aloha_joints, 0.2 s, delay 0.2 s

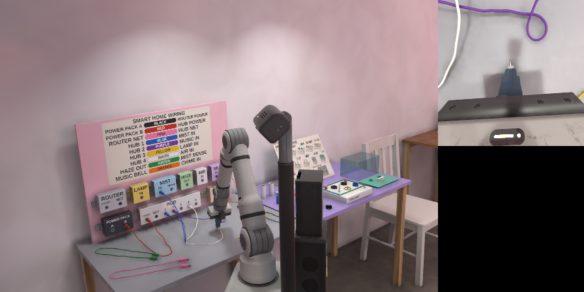R joints 55 21 128 4 9 -6, 337 -399 788, 22 -31 -93, -80 -60 1, 0. Torso joints 361. Base. Camera -231 1455 1691, 27 -93 -25, -96 -26 -6
[0.968, 0.365, 2.233, 0.061, 0.158, -0.103, 0.00, 0.361, 0.000, 0.000, 0.000]

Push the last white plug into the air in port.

[0.967, 0.390, 2.232, 0.064, 0.136, -0.106, 0.00, 0.360, 0.000, 0.000, 0.000]
